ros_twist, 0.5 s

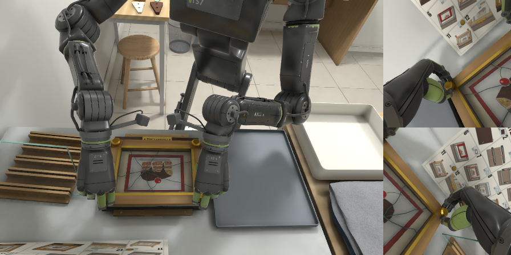R 621 -50 859, 10 -13 -99, 78 63 0, 16, tips 16 31 124, 24 64 126, 6 61 125, -10 42 56, -22 42 51. L 519 157 859, 0 -1 -100, -95 -30 0, 17, tips 15 -31 124, 23 -62 125, 6 -64 125, -10 -42 56, -22 -42 51. Base. Camera 828 210 1452, -64 -20 -75, -39 92 9

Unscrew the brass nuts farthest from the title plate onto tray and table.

right_twist: {linear: {x: -0.001, y: 0.001, z: 0.003}, angular: {x: 0.00, y: -0.01, z: 0.18}}
right_gripper: {position: 0.001}
right_thumb: {thumb_x: -0.002, thumb_y: -0.004, thumb_z: 0.001}
right_index: {index_x: 0.000, index_y: 0.000, index_z: 0.000}
right_middle: {middle_x: 0.000, middle_y: 0.002, middle_z: 0.001}
right_ring: {ring_x: -0.001, ring_y: 0.002, ring_z: -0.001}
right_little: {little_x: 0.000, little_y: 0.000, little_z: 0.000}
left_twist: {linear: {x: -0.002, y: 0.000, z: 0.001}, angular: {x: 0.00, y: 0.01, z: 0.18}}
left_gripper: {position: 0.002}
left_thumb: {thumb_x: -0.001, thumb_y: 0.002, thumb_z: 0.001}
left_index: {index_x: 0.000, index_y: 0.000, index_z: 0.000}
left_middle: {middle_x: 0.000, middle_y: 0.000, middle_z: 0.000}
left_ring: {ring_x: 0.000, ring_y: 0.000, ring_z: 0.000}
left_little: {little_x: 0.000, little_y: 0.000, little_z: 0.000}
cmd_vel: {linear: {x: 0.000, y: 0.000}, angular: {z: 0.000}}
